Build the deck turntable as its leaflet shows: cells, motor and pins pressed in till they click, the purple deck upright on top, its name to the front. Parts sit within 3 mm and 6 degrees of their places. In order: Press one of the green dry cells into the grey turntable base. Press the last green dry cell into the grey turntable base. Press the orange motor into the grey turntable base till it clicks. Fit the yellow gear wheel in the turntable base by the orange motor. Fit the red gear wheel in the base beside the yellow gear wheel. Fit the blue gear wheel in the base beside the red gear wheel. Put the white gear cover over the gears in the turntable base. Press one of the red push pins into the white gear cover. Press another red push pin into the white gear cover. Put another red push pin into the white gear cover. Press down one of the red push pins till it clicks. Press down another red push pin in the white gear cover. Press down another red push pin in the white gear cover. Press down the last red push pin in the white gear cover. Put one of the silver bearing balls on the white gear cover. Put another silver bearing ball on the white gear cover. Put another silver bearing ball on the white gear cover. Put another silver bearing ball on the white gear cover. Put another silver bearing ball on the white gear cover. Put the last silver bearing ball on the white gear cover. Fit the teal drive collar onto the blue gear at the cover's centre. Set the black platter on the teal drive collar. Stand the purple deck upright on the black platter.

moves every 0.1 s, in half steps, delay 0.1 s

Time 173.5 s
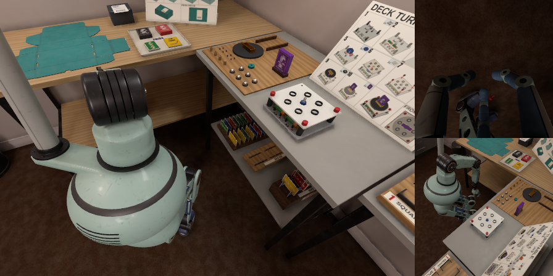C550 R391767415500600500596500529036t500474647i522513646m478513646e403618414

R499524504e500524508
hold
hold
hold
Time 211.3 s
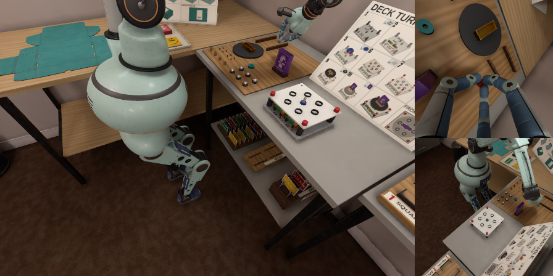C550 R579591464478583552561471573008t500485645i505503645m486509646e527482423

R469486464472508489500
R469490466472508489500
R468494470472508489500
R467498474471510491500
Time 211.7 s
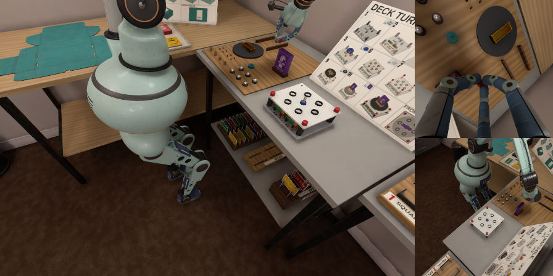C550 R572587455488593535564480574008t500486646i505502645m486508646e516470423

R465500475471510493500
R466502480471508491500
R465504482471508491500
R464504485473510494500
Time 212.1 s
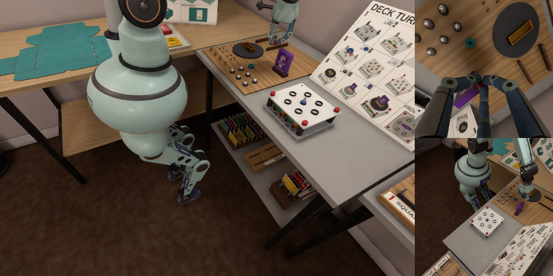C550 R565588449497599515568491573008t500486646i504502645m486508646e507464424

R464506487473510494500i495497497m508494495
R463510491471508493500t500506498i497498498m507494496
R463512493470508495500t500505498i498499499m506495497
R462512497472510496500
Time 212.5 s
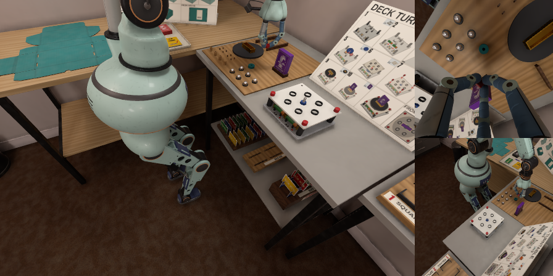C550 R557589446503600494573502569008t500485646i505502645m486508646e502461428

R461512499472510496500
R459514501470510495500i497498498
R458516504470510495500
R457516506470510495500
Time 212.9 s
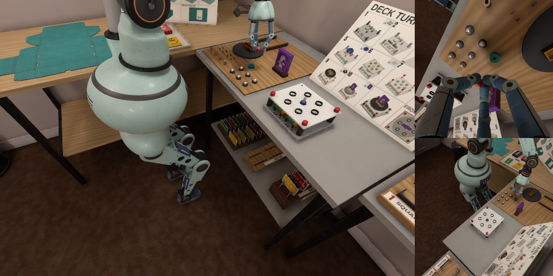C550 R550591445505597476577512563009t500485646i505503646m486509646e500462433

R459516509472510496500
R458520513472510498500
R458520515472508498500
R455520518472508498500
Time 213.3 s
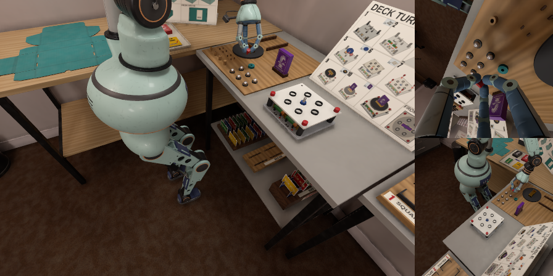C550 R539595446506588452582523552009t500485646i505503646m486509646e501467443

R454522522471510499500
R453524524471510499500
R455526526471510499500
R457526527473508500500
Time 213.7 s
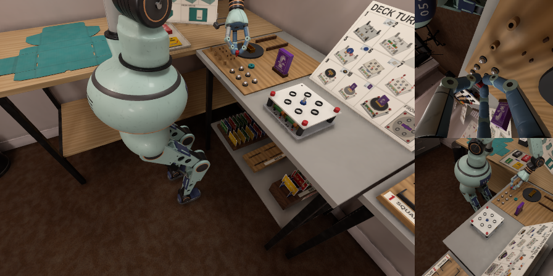C550 R529599450504575434586532541009t500485646i505503646m486509646e503476457

R459524525477508501500
R469520519483506502500
R480516514487504501500
R490510506
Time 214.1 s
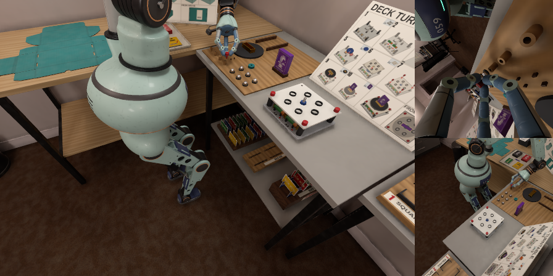C550 R521604455500562422588538530009t500485646i505503646m486509646e503488469

R498504501
hold
hold
R502502500503500505500
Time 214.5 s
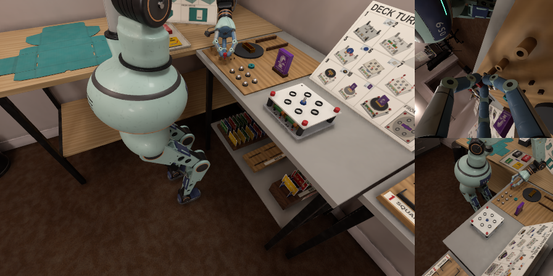C550 R519605456499560420588539528009t500485646i505503646m486509646e503490471

R504504499504500509500
R504504499
R502504500t500506497i497499498m506494496
R500506500
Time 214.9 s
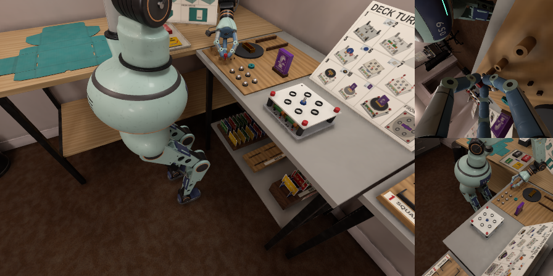C550 R520606456496561421586542528009t500485646i505503646m486509646e504490470

R500508500
R500506500
R500504500
R500504500
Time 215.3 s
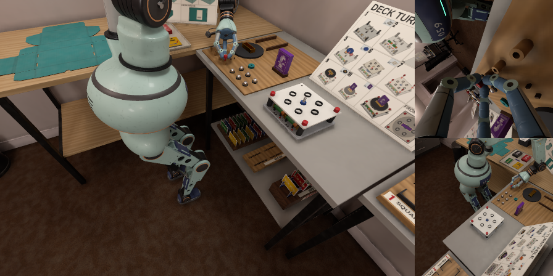C550 R520607456496561421586542528008t500486646i505503645m486509646e504491470

hold
hold
hold
Rt500503499i499499499m503497498
Rt500499500i499500500m501500500
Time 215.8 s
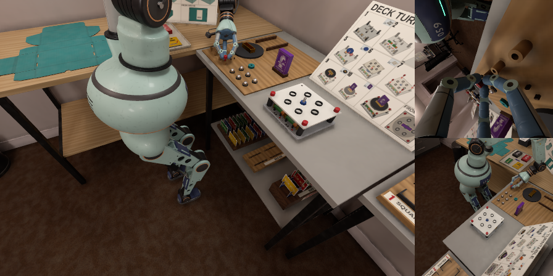C550 R520608456496561421586542528008t500486646i505503645m486509646e504491471

Rt500498500i502501500m498501500
Rt500496500i504502500m496502500
hold
Rm498501500
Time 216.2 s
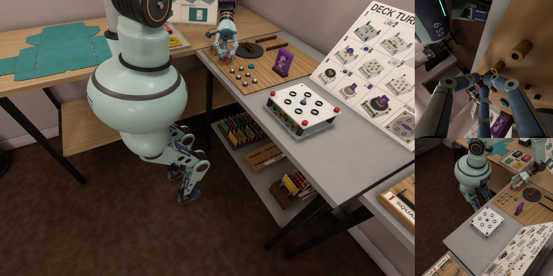C550 R520608456496561421586542528013t500483646i506504645m484510646e504491471

Rt500501500i503502501m502499500
Rt500501500
Ri503502501m502499500
hold
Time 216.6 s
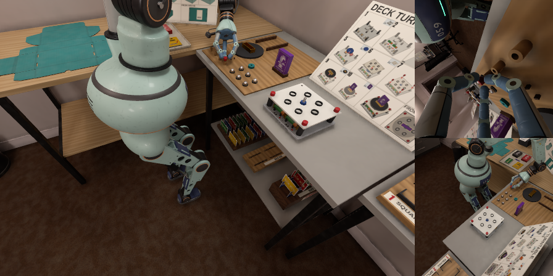C550 R520608456496561421586542528015t500482646i508505645m484510646e504491471

R500498500
R501492502t500499500i507504501m499500500
R501480513
R500464525t500498501i505503501
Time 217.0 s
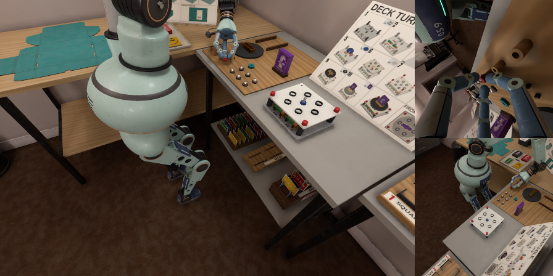C550 R520607456496561421586542528017t500482646i512507646m485510646e504491470

R499464522m499500501
R499480512
hold
hold
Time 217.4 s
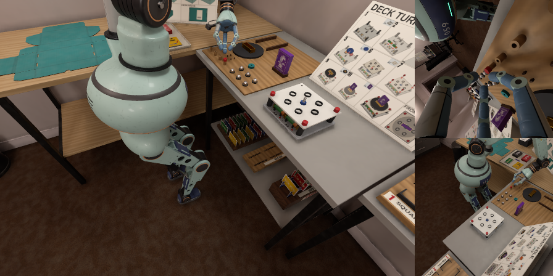C550 R520601460496562421586541529023t500480647i516509646m483510647e502488469

R500500498506500499500t500495500i505503500m495503500
R501500496513498499500t500492500i507504500m493504500
R500498492520498501500
R498500489527498500500t500497500i504502500
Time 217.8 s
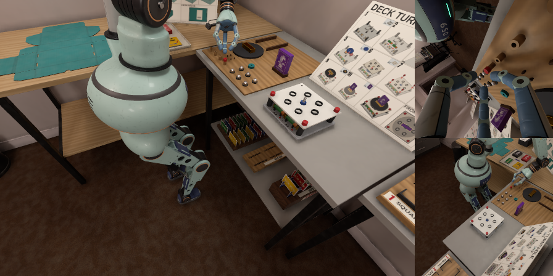C550 R520601460497565424586540531032t500476647i520512646m479512647e501485468

R500500490529496499500
R500498490531496499500
R498498489531496499500
R498498489531496499500
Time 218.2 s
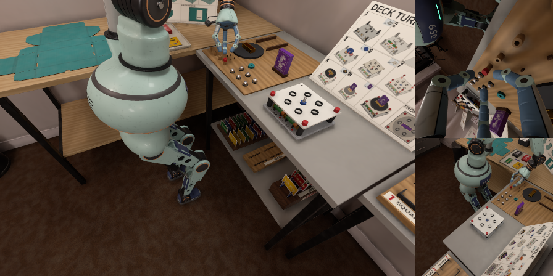C550 R520601458499580439586532541039t500473647i524514647m476514647e499476459

R500498490531496501500
R501500488531496501500
R501500488531496501500
R500500490531498501500
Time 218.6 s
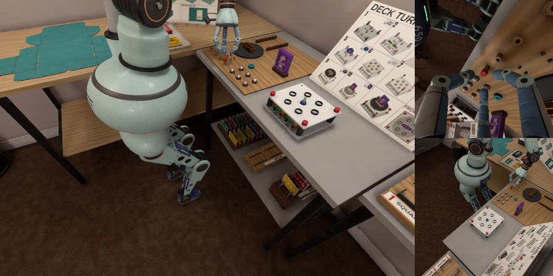C550 R520601457501591459584521550039t500473647i524514647m476514647e496467449

R498500489531498501500
R499502487531496501500
R501502488529496501500
R500502490529496501500
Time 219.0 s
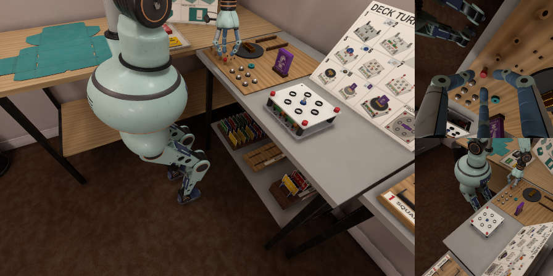C550 R520602455501598482583510555039t500473647i524514647m476514647e494461439

R500502492522498501500
R501502494516498502500
R501502496
hold
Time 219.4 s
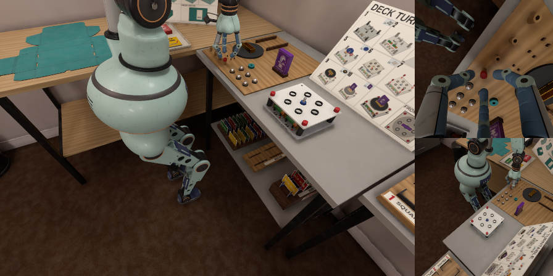C550 R520602453500600499582501558039t500473647i524514647m476514647e494459433

hold
R498512500t500506500i496498500m505497500
R498524500500500498500
R500524500t500506500i496498500m505497500
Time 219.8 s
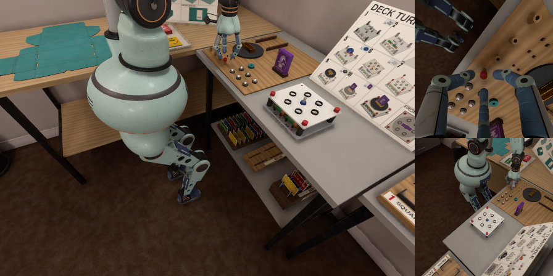C550 R519604453500600500581501558037t500474647i523513647m477513647e495460433

R500518500t500506500i496498500m505497500
R500510500t500506500i496498500m505497500
Rt500506500i496497500m505497500
Rt500506500i496497500m506497500
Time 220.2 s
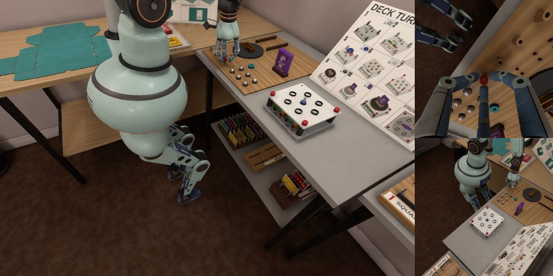C550 R520608453500600500581500558023t500482647i518511647m483510647e498462436

Rt500506500i496497500m505497500
Rt500506500i495498500m506496499
Rt500500499i495498500m501499499
Rt500504498i498499499m504497498
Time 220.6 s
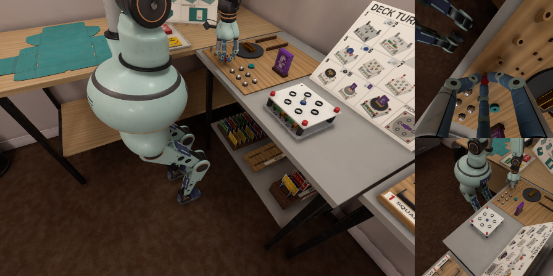C550 R519608453501600500581500558013t500488648i514508647m488508648e498462436

Rt500511495i490494494m513492493
Rt500517491i484490489m520488487
Ri483490489m520488487
R500496500
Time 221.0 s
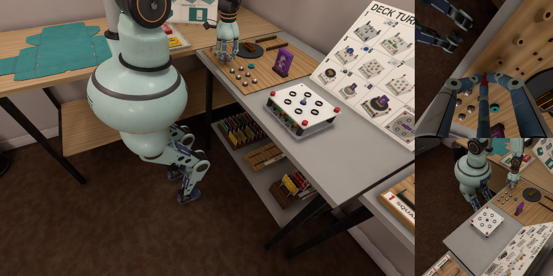C550 R519608453501600500581500558010t500489647i512507646m488507647e498462436

R500478500t500515492
R505458497
R523448483
R544448463
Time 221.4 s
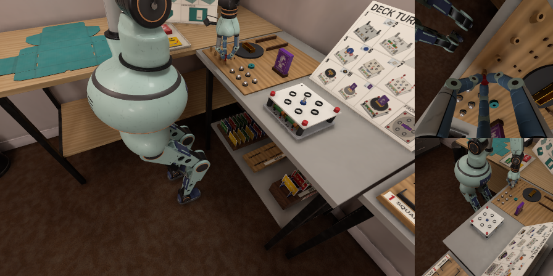C550 R520603453501600500581500558010t500489647i512507646m489507647e495459433

R564460445t500517491i482489488m521487486
R579474436t500519490i479488486m523486484
R583484433t500520488i477486484m526485481
R584488429
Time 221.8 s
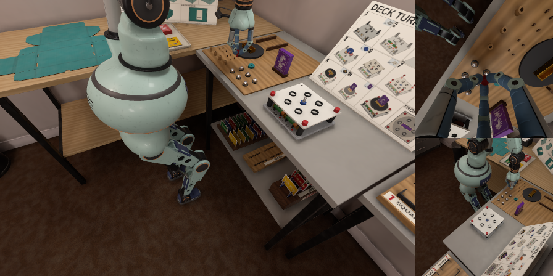C550 R532594442500600501581499558010t500489647i512507646m489507647e492456424

R584494431
R584496429
R584500431
R584502429
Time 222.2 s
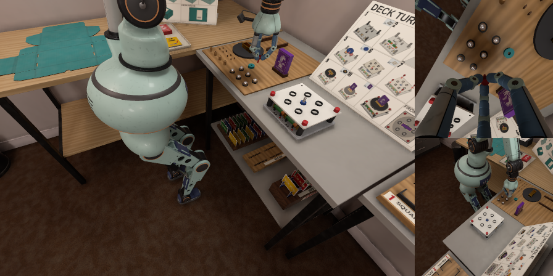C550 R551592427500600501581500558009t500490647i512507646m489507647e500459419

R584504431
R584504431498500500500
R584506431
R579510434
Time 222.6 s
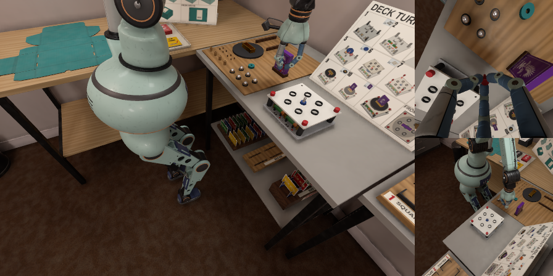C550 R569592412499600501581500558009t500490647i512507646m489507647e511465414

R561514449
R541514464
R523508483t500517491i480488487m522485485
Rt500514493i483490490m518487488
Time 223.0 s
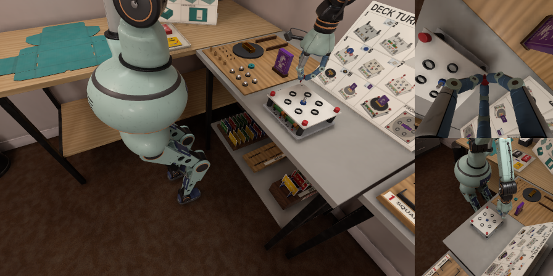C550 R582595401499600500581500558009t500490647i512507646m489507647e520473409

hold
Rm519488488
hold
R499502498
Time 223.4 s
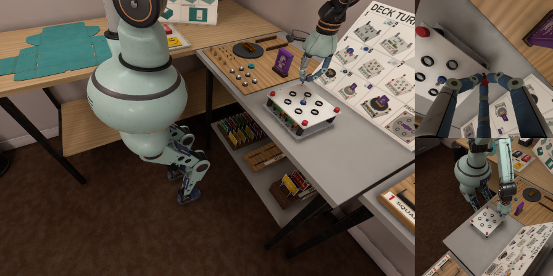C550 R584595399500600500581500558010t500489647i512507646m489507647e521473408

R499506498
R499508498
R500508498
R500508500
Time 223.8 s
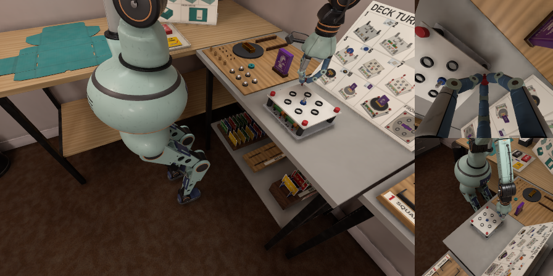C550 R583597399500600500581500558010t500489647i512507646m489507647e521473408

R500508500
R500510500
R500512500
Rt500515492i482489489m520488487
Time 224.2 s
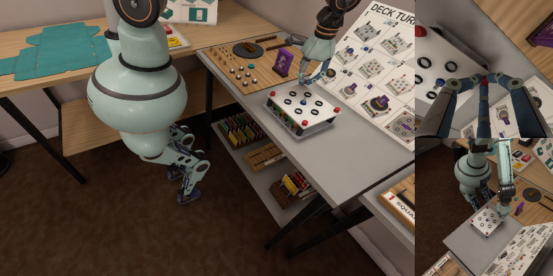C550 R584598399500600500581500558010t500489647i512507646m489507647e522474408

Rt500517490i480488486m522487485
Rt500519489i478486485m524485483
Rt500520489i477486484m525485482
R500504502
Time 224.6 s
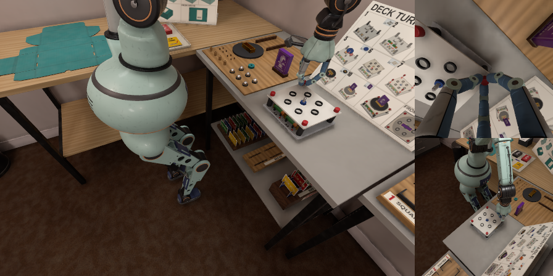C550 R584599399500600500581500558009t500489647i512507646m489507647e523475408

R500508502
R500512500
R500516500
R500520500
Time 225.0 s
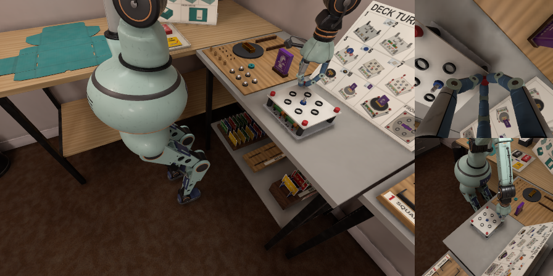C550 R584600399500600500581500558009t500489647i512507646m489507647e523475408

R500518502
hold
R500508502
R500504502
R500502502
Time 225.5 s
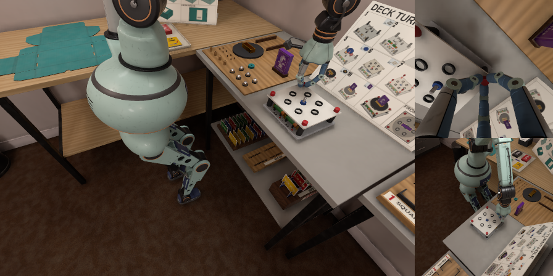C550 R584601399500600500581500558009t500490647i512507646m489507647e523476408

hold
Rt500520488i477487484
hold
Rt500516491i483490489m520489487
Rt500505498i494496497m507496497
R500500500t500499500i501500500m499500500
R500498502t500497500i503501500m498501500
R501498502t500495500i504502500m496502500
